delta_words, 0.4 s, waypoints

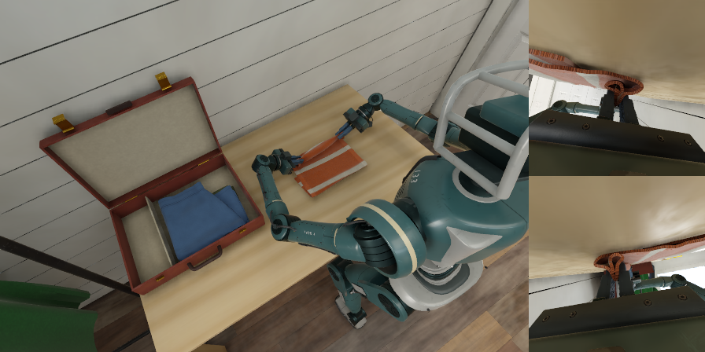R 253 976 830, -76 51 -42, 48 0 -87, 9. L 63 979 707, 76 50 42, -48 0 88, 10. Base. Camera 1006, -8 84 54, 100 9 0

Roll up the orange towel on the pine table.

R right 2 up 5 tipleft 1 close 2 L up 4 tipaway 1 tipright 1 close 3 B500500500
